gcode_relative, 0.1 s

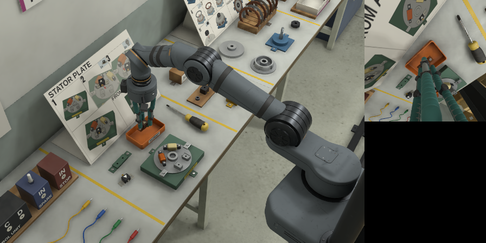R 714 85 67, 0 1 -100, 4 -100 -1, 26. Base. Camera -126 826 1274, 45 -51 -73, -74 -67 1

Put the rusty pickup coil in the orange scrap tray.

G91 G1 X-0.6 Y0.0 Z-2.2 A0.0 B0.0 C0.0 S16.4
